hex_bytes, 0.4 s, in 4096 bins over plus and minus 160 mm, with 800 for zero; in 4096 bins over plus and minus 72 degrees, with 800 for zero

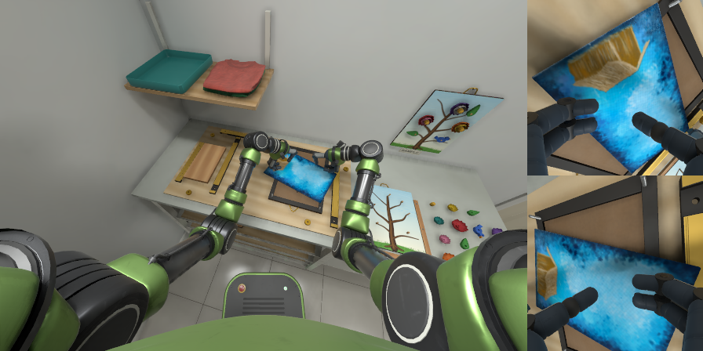R 270 665 518, -29 92 26, 89 36 -28, 36, tips 0 -27 130, 12 26 131, -12 26 130. L 97 655 522, 28 95 11, 89 -30 33, 36, tips 0 27 129, 12 -26 131, -12 -26 131. Base. Head 0 55. Camera 1538, 0 82 57, 100 0 0

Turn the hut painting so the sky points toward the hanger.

A6F63C9987F26CC72AB778008008008008008008008008004EF7698A47D88686B4B69800800800800800800800800800800800800800800
